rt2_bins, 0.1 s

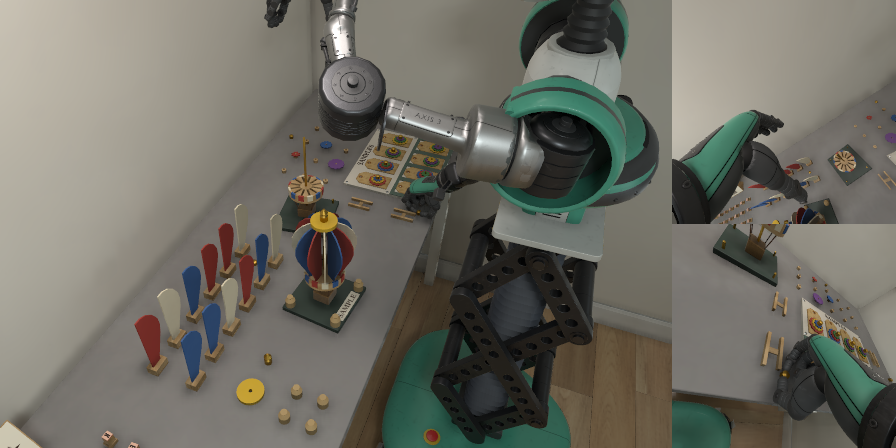R 262 -177 -4, 0 0 -100, 96 -27 0, 2, tips 18 34 106, 19 58 108, 6 44 69, -10 40 61, -21 40 56. L 499 -15 542, 0 0 -100, -100 0 0, 96, tips 15 12 123, 21 -106 124, 4 -106 125, -13 -107 122, -28 -104 102. Base. Camera 60 935 975, 27 -69 -68, -93 -37 0

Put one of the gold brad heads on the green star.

0 128 128 129 128 128 128 255 128 128 128 128 127 127 128 128 127 128 128 128 128 128 128 128 128 128 128 128 128 0 128 128 128 128 128 128 128 128 128 128 128 128 128 128 128 128 128 128
